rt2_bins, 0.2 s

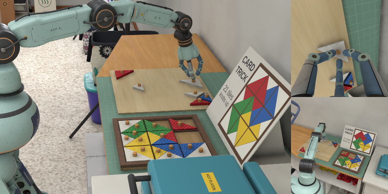R 739 226 56, 28 8 -96, 70 -70 15, 22, tips 0 -19 147, 17 9 147, -17 9 146. Base. Camera 249 -1655 842, 14 90 -42, 99 -14 2

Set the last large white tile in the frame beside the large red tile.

0 128 128 118 128 128 128 215 128 128 128 128 128 128 128 128 128 128 128 128
